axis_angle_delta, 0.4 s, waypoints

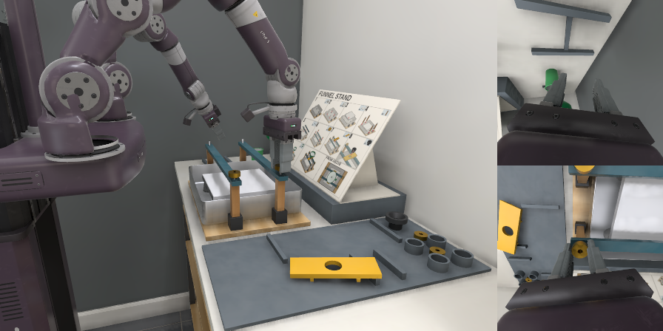R 476 -89 170, 0 0 -100, -23 97 0, 29. L 425 490 146, 45 36 -82, -16 93 33, 50. Base. Camera 192 -804 406, 26 92 -30, 96 -27 -1

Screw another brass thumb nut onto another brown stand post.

right position: 0.0 0.0 -0.5; gripper: 4.4
left position: 0.0 0.0 0.0
base: 0.0 0.0 0.0
